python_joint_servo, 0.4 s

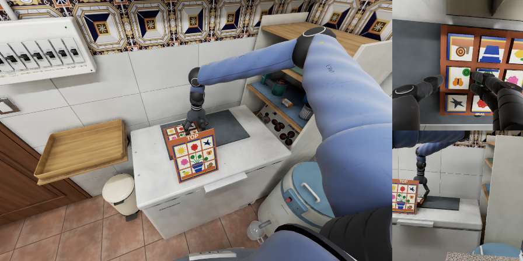R joints 97 34 -117 96 -64 4 56, 793 -192 52, 0 5 -100, -9 99 5, 60, tips 0 -42 177, 15 41 178, -15 40 178. Torso joints 783. Base. Camera 136 -27 750, 68 -18 -72, -25 -97 0
arm.servo_j([1.692, 0.595, -2.037, 1.678, -1.124, 0.074, 0.984])
arm.gripper.move(0.060)
arm.move_thumb(0.000, -0.042, 0.177)
arm.move_index(0.015, 0.041, 0.178)
arm.move_middle(-0.015, 0.040, 0.178)
torso.move(0.783)
base.move(0.000, 0.000, 0.000)

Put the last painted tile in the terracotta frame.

arm.servo_j([1.701, 0.600, -2.029, 1.687, -1.137, 0.078, 0.987])
arm.gripper.move(0.061)
arm.move_index(0.015, 0.042, 0.178)
torso.move(0.793)
